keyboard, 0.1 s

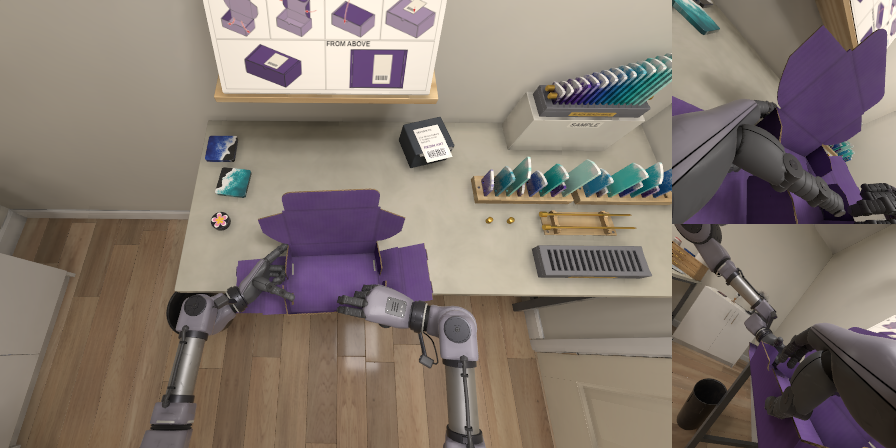R 41 735 71, -57 81 15, -78 -59 21, 53, tips 16 13 124, 24 80 125, 5 80 125, -11 40 66, -27 38 59. L -100 754 160, 100 4 -1, 0 -18 -98, 96, tips 46 23 116, 29 -136 105, 5 -139 114, -11 -40 66, -27 -37 59. Base. Head 0 69. Camera 1661, 0 93 36, 100 0 0

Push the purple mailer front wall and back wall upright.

R> w1 x1
